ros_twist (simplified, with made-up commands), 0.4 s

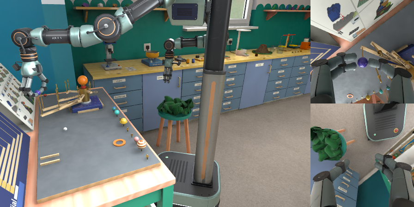R 175 -254 47, 0 -4 -100, 13 99 -3, 60, tips 0 -39 146, 12 38 146, -12 38 146. L 616 457 147, 0 0 -100, -1 -100 0, 23, tips 0 21 130, 12 -19 131, -12 -19 130. Base. Camera -64 1181 477, 21 -90 -39, -97 -23 1

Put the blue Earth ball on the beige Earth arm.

right_twist: {linear: {x: 0.000, y: 0.000, z: 0.000}, angular: {x: 0.00, y: 0.00, z: 0.00}}
right_gripper: {position: 0.060}
right_thumb: {thumb_x: 0.000, thumb_y: 0.000, thumb_z: 0.000}
right_index: {index_x: 0.000, index_y: 0.000, index_z: 0.000}
right_middle: {middle_x: 0.000, middle_y: 0.000, middle_z: 0.000}
left_twist: {linear: {x: -0.009, y: -0.005, z: 0.054}, angular: {x: 0.00, y: 0.00, z: -0.03}}
left_gripper: {position: 0.023}
left_thumb: {thumb_x: 0.000, thumb_y: 0.000, thumb_z: 0.000}
left_index: {index_x: 0.000, index_y: 0.000, index_z: 0.000}
left_middle: {middle_x: 0.000, middle_y: -0.001, middle_z: 0.003}
cmd_vel: {linear: {x: 0.000, y: 0.000}, angular: {z: 0.000}}
